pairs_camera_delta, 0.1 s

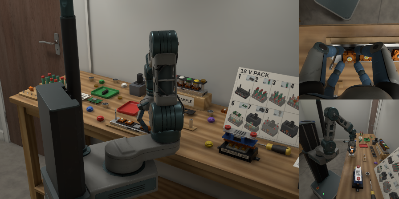R 16 122 1785, 0 92 40, -17 -39 91, 42, tips 0 -30 157, 31 0 157, 0 31 157, -30 0 157. Base. Camera 875, 0 -92 -40

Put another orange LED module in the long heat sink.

position x=+0 y=+3 z=+2 rotation rx=+0.1 ry=+0.0 rz=+0.0 grip=-15 thumb thumb_x=+0 thumb_y=+3 thumb_z=-1 index index_x=-4 index_y=+0 index_z=-2 middle middle_x=+0 middle_y=-4 middle_z=-2 ring ring_x=+5 ring_y=+0 ring_z=-1 | base forward=+0 left=+0 turn_left=+0.0
